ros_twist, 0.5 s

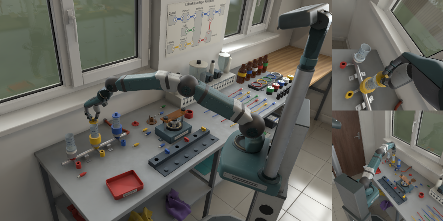R 815 169 228, 0 0 -100, 98 20 0, 8, tips 15 35 124, 21 58 125, 4 58 125. Base. Camera 23 1099 1025, 33 -78 -53, -91 -42 5

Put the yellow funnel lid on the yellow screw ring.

twist: {linear: {x: 0.001, y: 0.001, z: -0.008}, angular: {x: 0.01, y: 0.01, z: 0.01}}
gripper: {position: 0.000}
thumb: {thumb_x: 0.000, thumb_y: 0.000, thumb_z: 0.000}
index: {index_x: 0.000, index_y: 0.000, index_z: 0.000}
middle: {middle_x: 0.000, middle_y: 0.000, middle_z: 0.000}
cmd_vel: {linear: {x: 0.000, y: 0.000}, angular: {z: 0.000}}
